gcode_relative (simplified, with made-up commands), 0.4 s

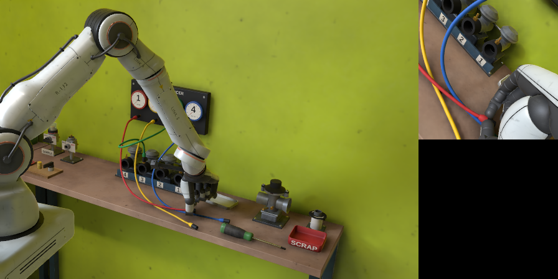R 582 -295 5, 2 -3 -100, 100 10 1, 0, tips 24 52 154, 26 78 157, 9 61 96, -14 57 86, -30 57 77. Base. Camera -766 -673 724, 92 23 -32, 27 -96 7

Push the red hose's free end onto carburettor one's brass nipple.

G91 G1 X0.0 Y0.7 Z3.9
M100 (thumb) 2.1 10.4 -6.0
M100 (index) 2.6 -10.4 -6.9
M100 (middle) 0.1 1.6 -3.9
M100 (ring) -0.9 1.7 -3.7
M100 (little) -0.8 1.3 -3.2
